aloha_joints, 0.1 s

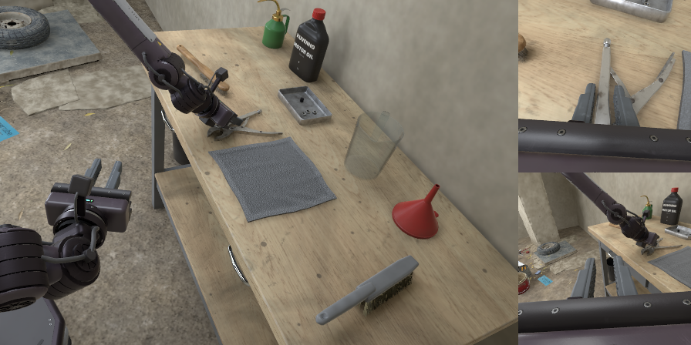R joints 59 19 -96 66 -18 54 -139, 440 140 1076, -34 93 -11, 94 34 0, 22. L joints 24 54 -62 54 1 -43 -65, 498 638 878, 38 69 -61, 88 -48 0, 23. Torso joints 930. Camera 770 -289 1600, -13 72 -68, 93 33 17
[0.420, 0.937, -1.083, 0.947, 0.017, -0.750, -1.127, 0.21, 1.029, 0.326, -1.673, 1.157, -0.317, 0.950, -2.418, 0.20, 0.930]

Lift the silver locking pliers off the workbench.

[0.419, 0.932, -1.086, 0.941, 0.021, -0.748, -1.127, 0.21, 1.029, 0.326, -1.673, 1.157, -0.317, 0.951, -2.419, 0.20, 0.930]
